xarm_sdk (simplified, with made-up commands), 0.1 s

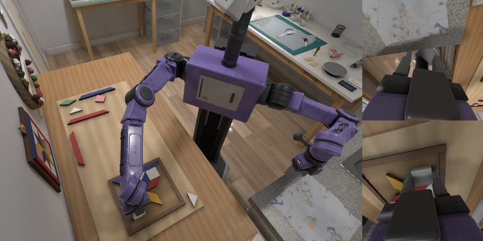R 657 -142 49, 0 0 -100, 78 -62 0, 48. L 330 390 187, 0 0 -100, 53 -85 0, 55. Base. Camera 863 53 934, -61 -18 -77, -36 93 7
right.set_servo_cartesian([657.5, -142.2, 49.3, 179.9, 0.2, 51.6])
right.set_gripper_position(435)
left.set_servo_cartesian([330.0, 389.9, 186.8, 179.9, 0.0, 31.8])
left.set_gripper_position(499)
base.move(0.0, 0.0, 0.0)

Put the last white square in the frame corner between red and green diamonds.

right.set_servo_cartesian([655.5, -142.9, 41.2, 179.9, 0.2, 51.6])
right.set_gripper_position(347)
left.set_servo_cartesian([330.1, 389.8, 186.8, 180.0, 0.0, 31.8])
base.move(-0.1, 0.0, 0.0)
